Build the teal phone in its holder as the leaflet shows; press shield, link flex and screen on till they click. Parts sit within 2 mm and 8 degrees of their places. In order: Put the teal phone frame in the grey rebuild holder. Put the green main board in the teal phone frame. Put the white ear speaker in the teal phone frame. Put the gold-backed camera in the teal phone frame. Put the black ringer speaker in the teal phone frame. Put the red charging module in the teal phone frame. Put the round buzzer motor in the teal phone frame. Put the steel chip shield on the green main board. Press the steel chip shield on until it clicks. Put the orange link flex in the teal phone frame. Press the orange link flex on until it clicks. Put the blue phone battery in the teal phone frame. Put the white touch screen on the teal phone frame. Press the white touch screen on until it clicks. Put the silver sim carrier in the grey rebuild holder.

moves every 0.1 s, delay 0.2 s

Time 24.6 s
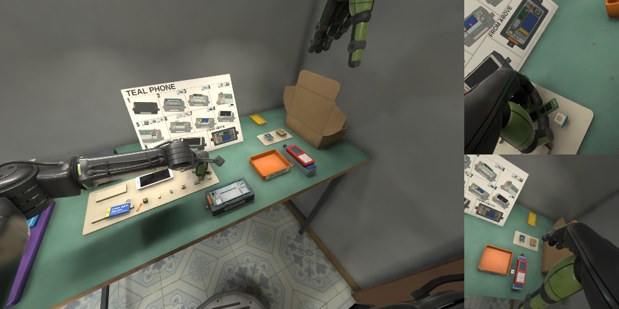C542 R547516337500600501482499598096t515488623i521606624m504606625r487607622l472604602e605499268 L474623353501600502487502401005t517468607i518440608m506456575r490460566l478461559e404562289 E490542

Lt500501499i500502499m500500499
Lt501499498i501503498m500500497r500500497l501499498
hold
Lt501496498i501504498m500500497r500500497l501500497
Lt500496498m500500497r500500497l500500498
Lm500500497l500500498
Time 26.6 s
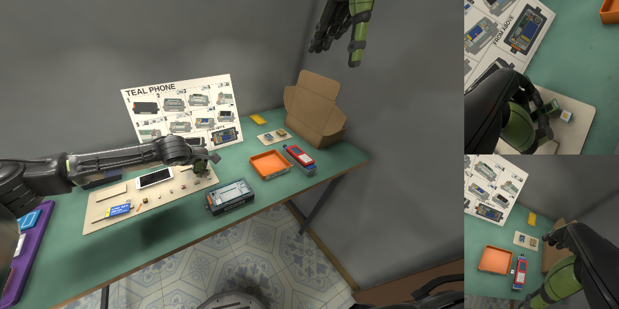C542 R547516337500600501482499598096t515488623i521606624m504606625r487607622l472604602e605499267 L473615350501600502473502404005t518468607i519440608m506455564r489458557l478458552e398557286 E490542

L502481474499531501500e487487488
L507484474499531501500
L511487475498531501500
L514490477498531501500
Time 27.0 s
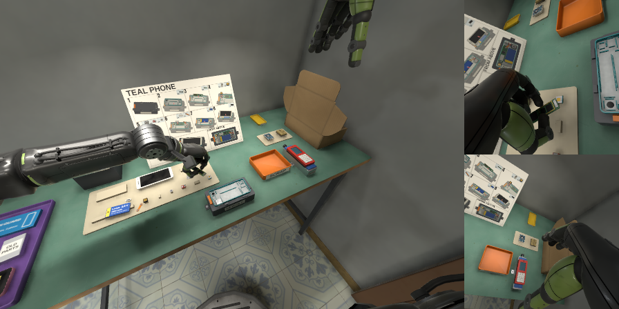C542 R547516337500600501482499598096t515488623i521606624m504606625r487607622l472604602e605499268 L473606340500600501434501425005t518468607i519440608m506455564r489458557l478458552e392552280 E490542

L517494480499531502500
L517497483499531502500
L517499486499531502500
L516500490500531501500
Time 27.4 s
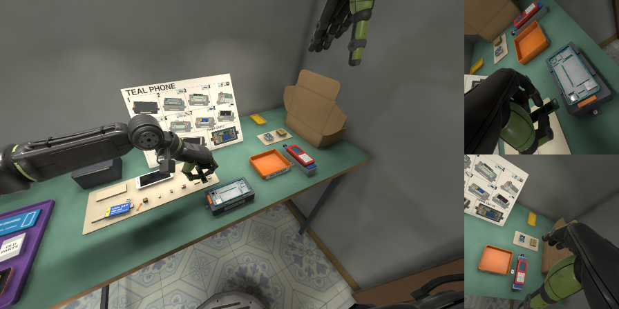C542 R547516337500600501482499598096t515488623i521606624m504606625r487607622l472604602e605499268 L480603331498600499407498463005t518468607i519440608m506455564r489458557l478458552e396554283 E490542

L515501492500532501500e522505516
L513503494500531501500
L512504496500531501500
L511506498500531501500
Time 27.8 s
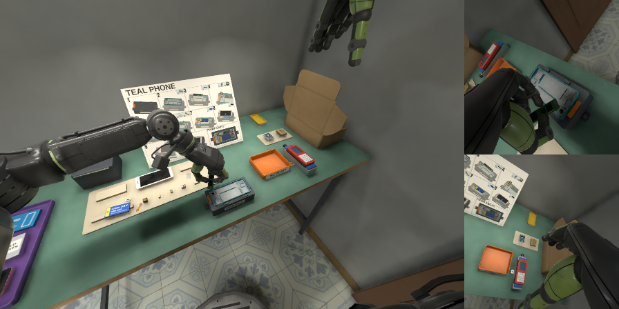C542 R547516337500600501482499598096t515488623i521606624m504606625r487607622l472604602e605499268 L487603327497600500401497510005t518468607i519440608m506455564r489458557l478458552e405557290 E490542

L510506499501531501500
L509506500501531501500
L508507501500531501500e535503512
L506508501500530500500e533501510
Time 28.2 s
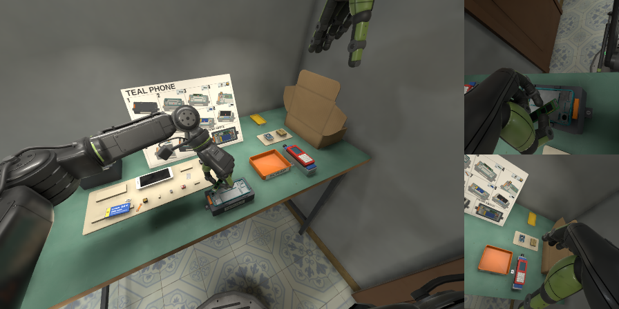C542 R547516337500600501482499598096t515488623i521606624m504606625r487607622l472604602e605499267 L492606327496600502416495555005t518468607i519440608m506455564r489458557l478458552e419561297 E490542

L504508501501526500500e527499507
L502507501501521500500
L501505501500514500500
L501505500500508500500
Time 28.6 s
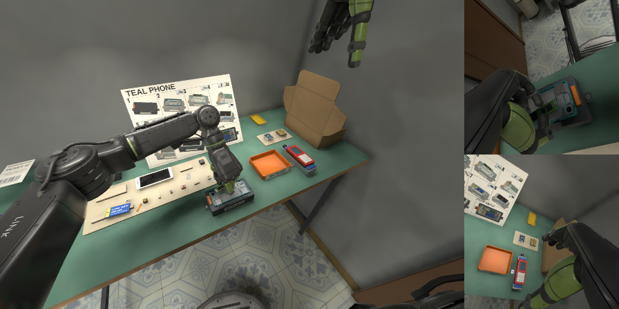C542 R547516337500600501482499598096t515488623i521606624m504606625r487607622l472604602e604499267 L494610328497600504446495584005t518468607i519440608m506455564r489458557l478458552e431561300 E490542

L500503500501504501500
hold
L499499499500500500500
hold
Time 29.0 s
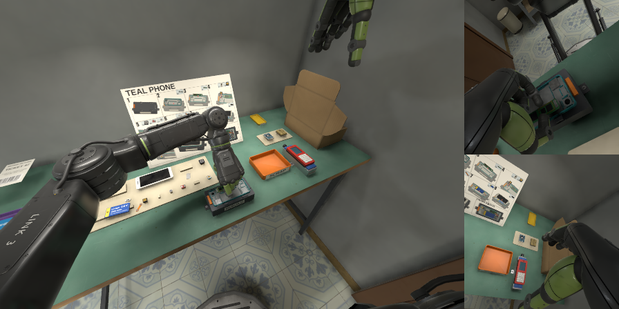C542 R547516337500600501482499598096t515488623i521606624m504606625r487607622l472604602e604499267 L495612328497600505456495590005t518468607i519440608m506455564r489458557l478458552e434561301 E490542

hold
L499499500499498499500
L499500500498497499500
L499501500
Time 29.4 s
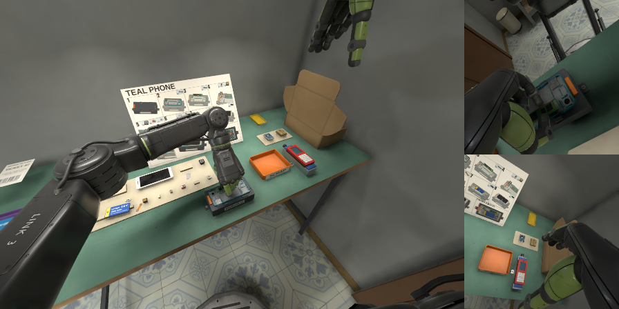C542 R547516337500600501482499598096t515488623i521606624m504606625r487607622l472604602e604499267 L495612328498600504455496589005t518468607i519440608m506455564r489458557l478458552e434562301 E490542

hold
L500501499
L500502498
L499502498
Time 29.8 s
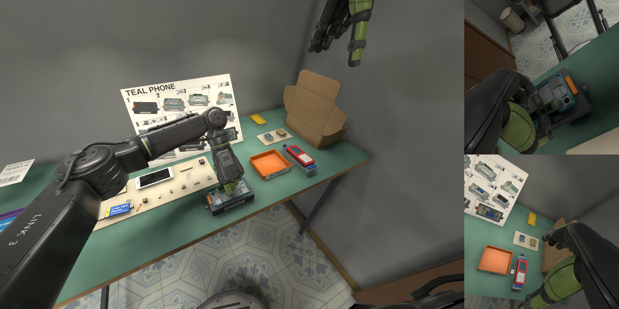C542 R547516337500600501482499598096t515488623i521606624m504606625r487607622l472604602e604499267 L495613329498600502454497589005t518468607i519440608m506455564r489458557l478458552e434562301 E490542

L499502499
hold
L499499499
hold
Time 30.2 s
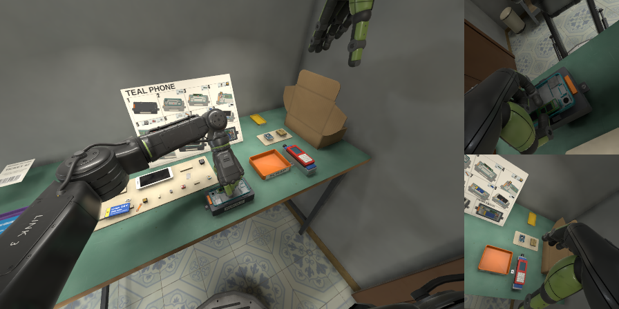C542 R547516337500600501482499598096t515488623i521606624m504606625r487607622l472604602e604499268 L495614329498600502454497589005t518468607i518440608m506455564r489458557l478458552e434563301 E490542

hold
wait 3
Lt500498499i500503499
Lt500499500i500501500
Lt500502500i500498500
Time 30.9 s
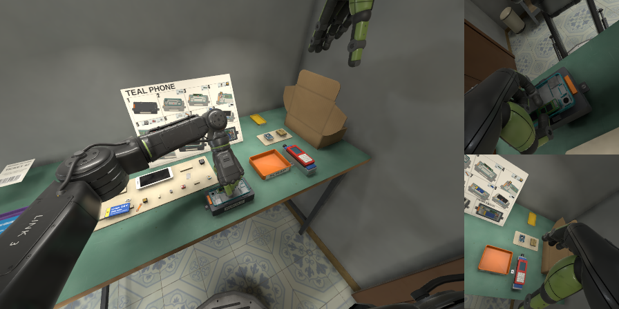C542 R547516337500600501482499598096t515488623i521606624m504606625r487607622l472604602e604499267 L495614328498600502454497589005t518468607i518440608m506455564r489458557l478458552e434563301 E490542

Lt500504500i500497500
hold
Lt500502500i500498500
L499498499
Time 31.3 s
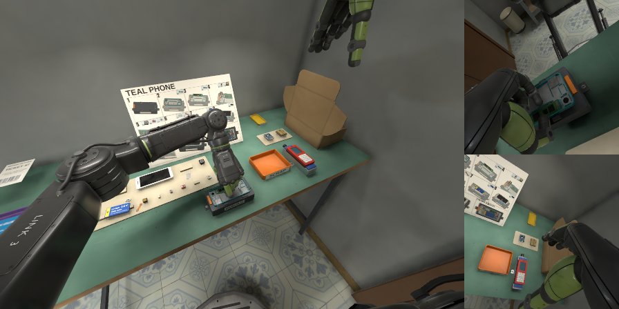C542 R547516337500600501482499598096t515488623i521606624m504606625r487607622l472604602e604499267 L495614329498600502454497589009t518471606i518438608m506455564r489458557l478458552e434563301 E490542

L500496499
L500492499t500499500i500499500m500501502r500500502l500500501
L500489498m500501505l500502504
L499489498m500500506r500501506l500501503
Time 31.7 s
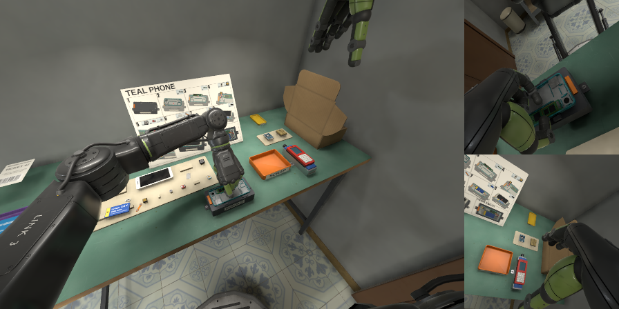C542 R547516337500600501482499598096t515488623i521606624m504606625r487607622l472604602e604499267 L495612329498600502454497589010t518471607i518437608m506455565r490458557l478458552e434562301 E490542

Li499500500m500500506r500500504l501502505
Lm500500505r500500504
Ll501501503
Lr500500502
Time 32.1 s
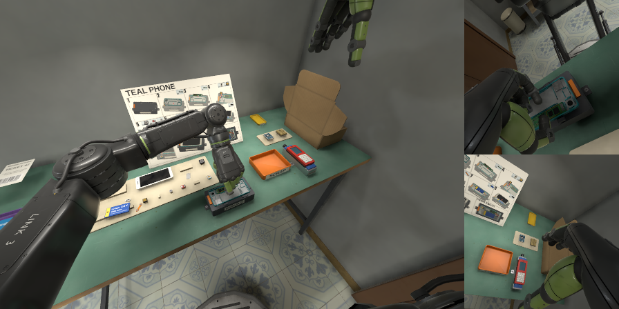C542 R547516337500600501482499598096t515488623i521606624m504606625r487607622l472604602e604499267 L495610328498600502454497589009t518470606i518436608m507456572r490459563l478461557e434561301 E490542

L498496499500499500500t499504500i500496500m500500501l501500501
L494490499500497500500r500501501
L485487498500493500500r500501501
L471489497500487499500t500501500
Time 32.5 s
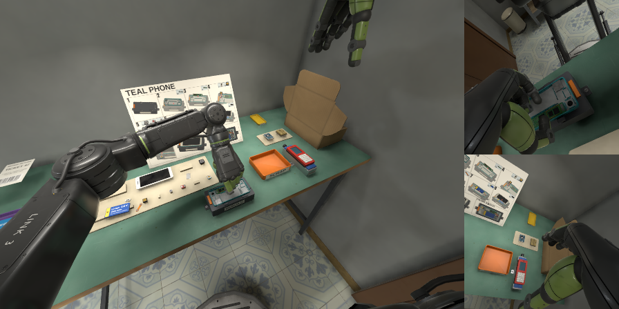C542 R547516337500600501482499598096t515488623i521606624m504606625r487607622l472604602e604499267 L494608328498600502452497588013t517473606i517433608m507456574r490459565l479461559e432560301 E490542

L459494496500481499500e450499485
L450498496500476499500r500500501e444500479
L446501496499473499500e442504471
L444503495499473499500e444505465
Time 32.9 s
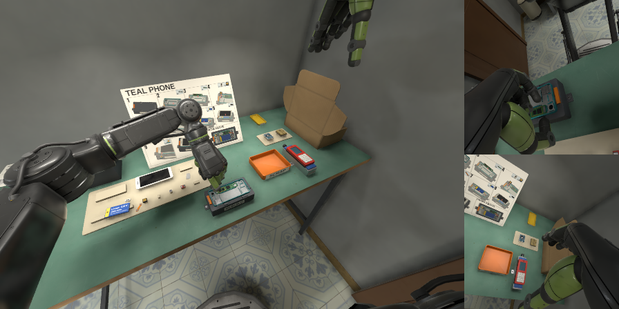C542 R547516337500600501482499598096t515488623i521606624m504606625r487607622l472604602e604499267 L478605327498600502430497571015t517474606i518432608m507456574r490460566l479461559e412560294 E490542

L444504495500473500500e449503462
L444505495500473500500e453502458
L444506495499473499500e460503458
L445506496500473499500e465502456
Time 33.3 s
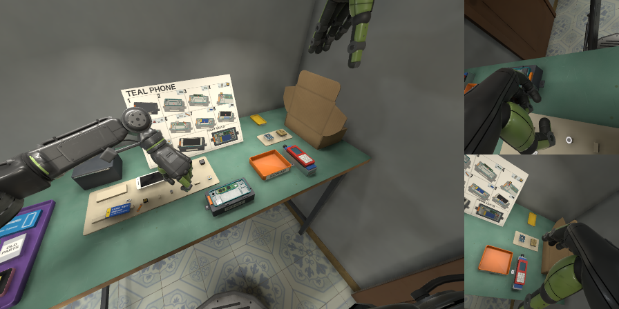C542 R547516337500600501482499598096t515488623i521606624m504606625r487607622l472604602e605499267 L453607325499600501407498537015t517474606i518432608m507456574r490460566l479461559e389561277 E490542

L445508496500473499500e470502456
L445509496500473499500e475501457
L450511495500476499500e480500460
L459512496500480500500
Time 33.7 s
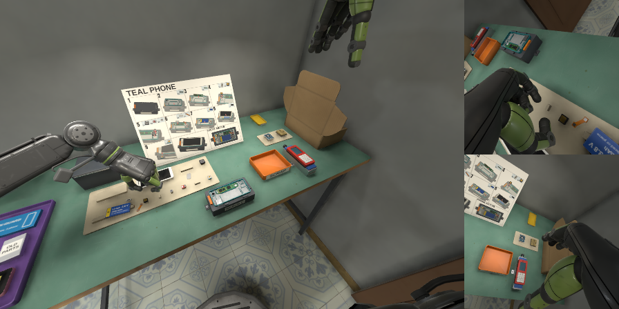C542 R547516337500600501482499598096t515488623i521606624m504606625r487607622l472604602e605499268 L429611324500600500400500495015t517474606i518432608m507456574r490460566l479461559e376563258 E490542

L471513498500486500500
L483513499500492501500
L494511499500497501500
L499505499
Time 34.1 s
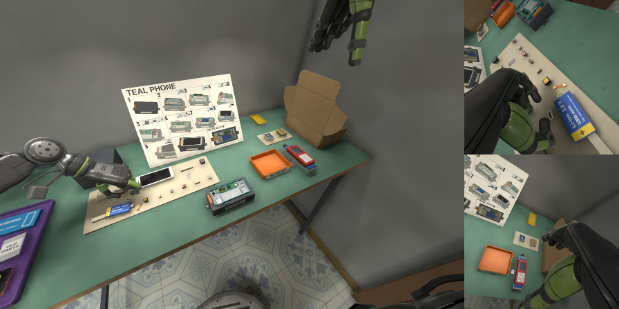C542 R547516337500600501482499598096t515488623i521606624m504606625r487607622l472604602e605499268 L415617323501600500404500473015t517474606i518432608m507456574r490460566l479461559e372563248 E490542

hold
hold
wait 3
L502498500
hold
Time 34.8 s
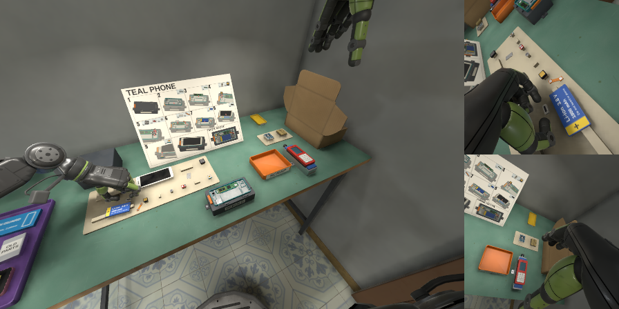C542 R547516337500600501482499598096t515488623i521606624m504606625r487607622l472604602e605499268 L415619323500600500404500472015t517474606i518432608m507456574r490460566l479461559e372563248 E490542

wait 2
L501500499500499500500
L503501500
L504502500500499500500
L504503500
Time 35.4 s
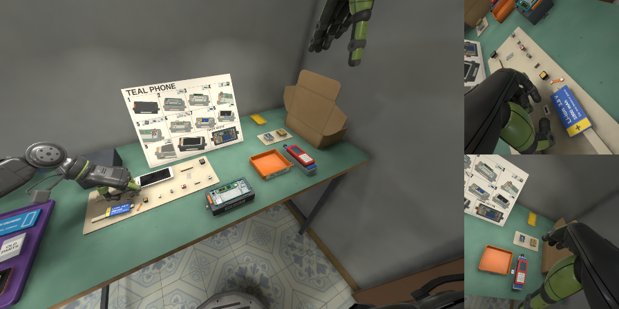C542 R547516337500600501482499598096t515488623i521606624m504606625r487607622l472604602e605499268 L415619323500600500404500471015t517474606i518432608m507456574r490460566l479461559e372563248 E490542

L502504499
L501504499
L500504499
L500505499
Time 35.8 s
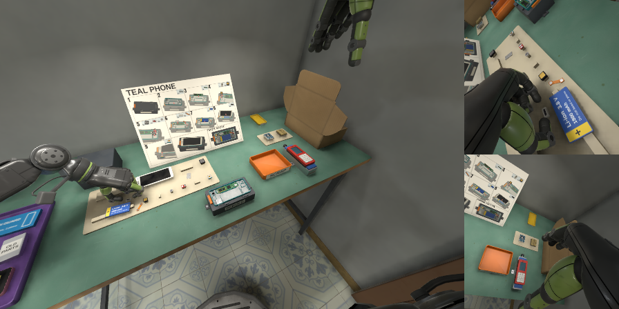C542 R547516337500600501482499598096t515488623i521606624m504606625r487607622l472604602e605499268 L416621323500600499404500471015t517474606i518432608m507456574r490460566l479461559e372564248 E490542

L500505499
L500498499
Li499500501
hold
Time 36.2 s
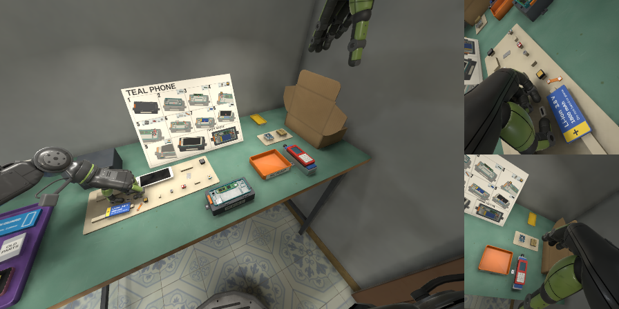C542 R547516337500600501482499598096t515488623i521606624m504606625r487607622l472604602e605499268 L416622323500600500404500471015t517474606i518432607m507456574r490460566l479461559e372565249 E490542

hold
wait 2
L499498498t500495500i501505500
hold
L500498498i501505500
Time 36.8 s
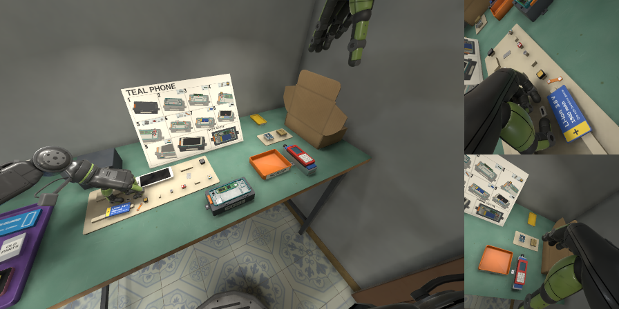C542 R547516337500600501482499598096t515488623i521606624m504606625r487607622l472604602e605499268 L416622323500600500404500471015t517474606i517432608m507456574r490460566l479461559e372565248 E490542

Lt500498500i500505500
Li500505500
Lt500498500i500505500
Lt500497500i501506500
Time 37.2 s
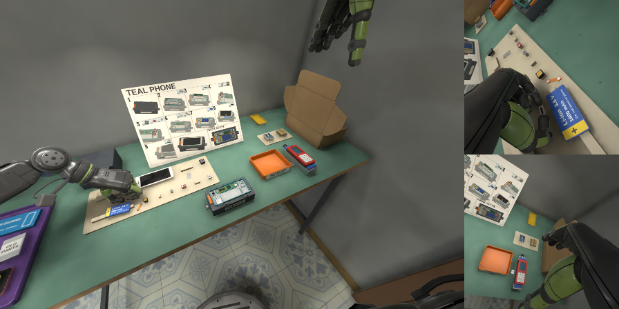C542 R547516337500600501482499598096t515488623i521606624m504606625r487607622l472604602e605499268 L416622323500600500404500471006t517469607i518439608m507456574r490460566l479461559e372564248 E490542

Lt500496500i500503500
Lt501499498i501502498r500500499
Lt501496497i501504496m500500497r500500497l500500498
Lt501497497i501504497
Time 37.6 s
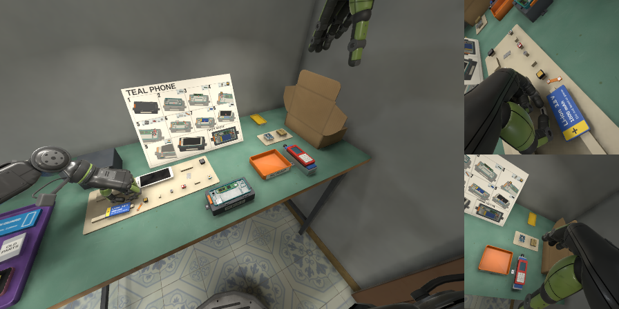C542 R547516337500600501482499598096t515488623i521606624m504606625r487607622l472604602e605499268 L416621323500600500404500471004t517468608i518442609m507456574r490460566l479461559e372564248 E490542

Lt500495498i501505498m500500497r500500497l501500497
L500497499t500496498m500500497r500500497
L501490499500499500500m500500497l501499498
L504481499500497500500m500500497r500500497l500500498
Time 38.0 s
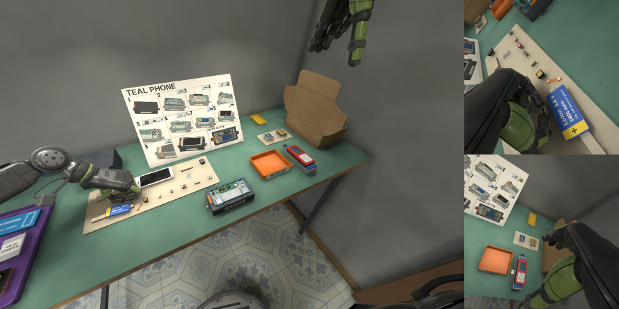C542 R547516337500600501482499598096t515488623i521606624m504606625r487607622l472604602e605499268 L416621323500600500404500471004t518468607i519442608m507456571r490460563l479461557e372564248 E490542

L514474499500491500500
L525470498501483501500m500500497r500499497l500499498
L534472497500476501500
L541477497500471500500
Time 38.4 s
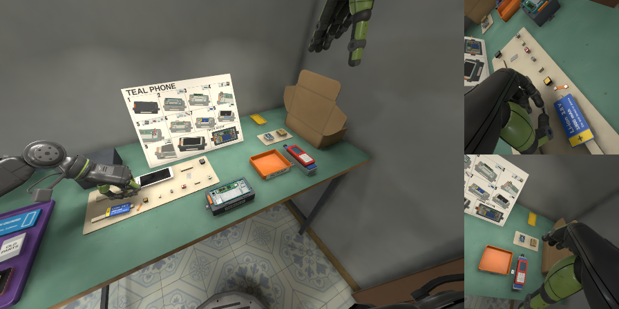C542 R547516337500600501482499598096t515488623i521606624m504606625r487607622l472604602e605499268 L420613323500600499408500461004t518468607i519442609m507456567r490460560l479461554e371561246 E490542

L543483498500470500500
L543486498500471500500m500499499r500499499l500499499e505490517
L542490498500471499500e508490525
L542492498500470499500
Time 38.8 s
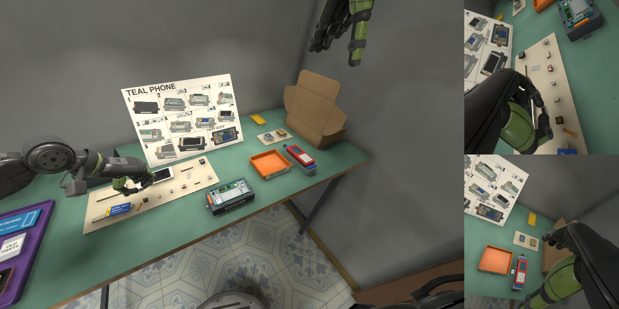C542 R547516337500600501482499598096t515488623i521606624m504606625r487607622l472604602e605499268 L437604322499600499432498427004t518468607i519442609m507456565r490459558l479459553e372557250 E490542

L543494498500469499500
L543495498501469499500
L543497498501469499500
L543500498500469499500
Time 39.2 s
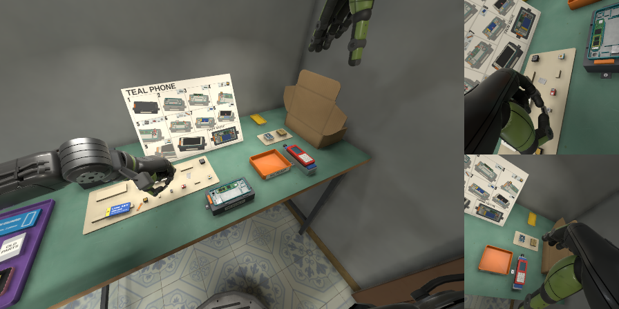C542 R547516337500600501482499598096t515488623i521606624m504606625r487607622l472604602e605499268 L456601321499600498470498405004t518467607i519442609m507455564r490458558l478458552e382555268 E490542

L544504498500469500500
L543508498500470500500e564499547
L538513497500473499500e560496535
L530518496500478500500e551492524
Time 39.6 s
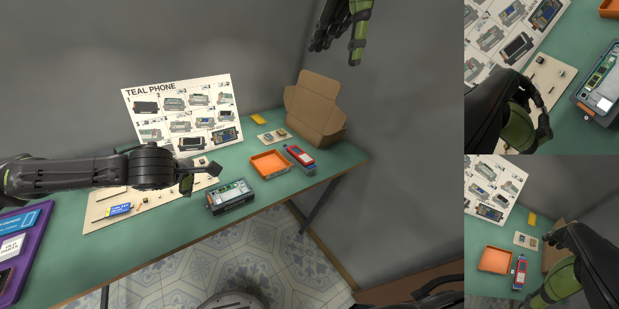C542 R547516337500600501482499598096t515488623i521606624m504606625r487607622l472604602e604499268 L475602321500600498516498401004t518467607i519442609m507455564r490458558l478458552e406554291 E490542

L519518497500486500500e535491514
L508514499500493499500e516497505
Re499501500 L501508499e505501502
hold
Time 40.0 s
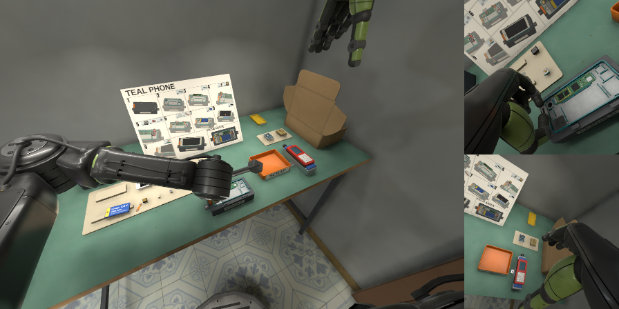C542 R547516337499600501482499598096t515488623i521606624m504606625r487607622l472604602e604500268 L486610320500600499543499410004t518467607i519442609m507455564r490458558l478458552e421552298 E490542

L499498500
hold
hold
hold
